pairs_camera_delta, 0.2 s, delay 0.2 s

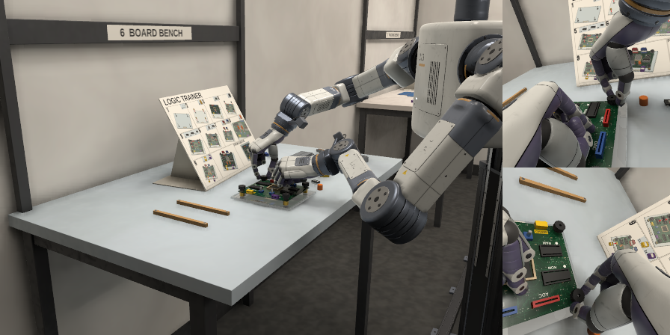R 35 22 1402, 0 96 27, -96 7 -26, 6, tips 20 32 124, 16 60 125, 7 45 63, -10 43 56, -22 41 51. L 89 47 1335, -33 64 69, 92 38 8, 0, tips 21 -44 81, 17 -51 125, 6 -44 74, -10 -40 66, -22 -39 59. Base. Camera 433, 0 -96 -27

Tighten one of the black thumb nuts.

R: position x=-1 y=+3 z=-2 rotation rx=-0.3 ry=-0.2 rz=-0.4 grip=+11 thumb thumb_x=-4 thumb_y=-7 thumb_z=+0 index index_x=+0 index_y=+8 index_z=+0 middle middle_x=-1 middle_y=+0 middle_z=+5 ring ring_x=+0 ring_y=-2 ring_z=+6 little little_x=+0 little_y=-1 little_z=+4 | L: position x=-3 y=+16 z=+4 rotation rx=-0.9 ry=+0.1 rz=-1.3 thumb thumb_x=+0 thumb_y=+0 thumb_z=+0 index index_x=-1 index_y=-4 index_z=+0 middle middle_x=+0 middle_y=+0 middle_z=+0 ring ring_x=+0 ring_y=+0 ring_z=+0 little little_x=+0 little_y=+0 little_z=+0 | base forward=+0 left=+0 turn_left=+0.0
